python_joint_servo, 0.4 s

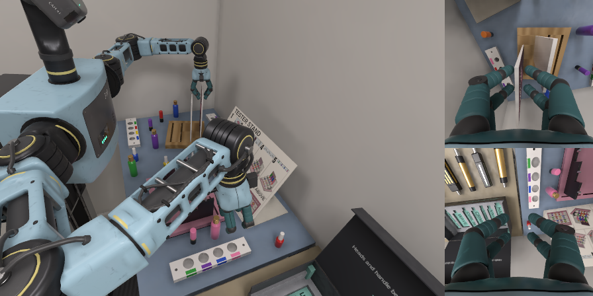R joints 105 68 -90 114 96 -93 -54, 453 -269 313, 15 3 -99, -20 98 0, 29, tips 19 -23 131, 19 23 131, -19 23 131, -19 -23 131. L joints 91 92 -85 105 91 -93 12, 403 471 255, 6 -1 -100, -100 1 -6, 16, tips 19 17 131, 19 -15 131, -19 -16 131, -19 16 131. Torso joints 813. Base. Camera 364 -598 767, 12 78 -61, 99 -9 7
right.servo_j([1.825, 1.183, -1.570, 1.997, 1.670, -1.620, -0.949])
right.gripper.move(0.029)
right.move_thumb(0.019, -0.023, 0.131)
right.move_index(0.019, 0.023, 0.131)
right.move_middle(-0.019, 0.023, 0.131)
right.move_ring(-0.019, -0.023, 0.131)
left.servo_j([1.587, 1.612, -1.480, 1.836, 1.590, -1.617, 0.212])
left.gripper.move(0.016)
left.move_thumb(0.019, 0.017, 0.131)
left.move_index(0.019, -0.015, 0.131)
left.move_middle(-0.019, -0.016, 0.131)
left.move_ring(-0.019, 0.016, 0.131)
torso.move(0.813)
base.move(0.000, 0.000, 0.000)

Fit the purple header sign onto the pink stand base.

right.move_thumb(0.019, -0.022, 0.131)
left.servo_j([1.582, 1.618, -1.483, 1.841, 1.589, -1.603, 0.210])
left.gripper.move(0.002)
left.move_thumb(0.019, 0.012, 0.131)
left.move_index(0.019, -0.007, 0.131)
left.move_middle(-0.019, -0.010, 0.131)
left.move_ring(-0.019, 0.009, 0.131)
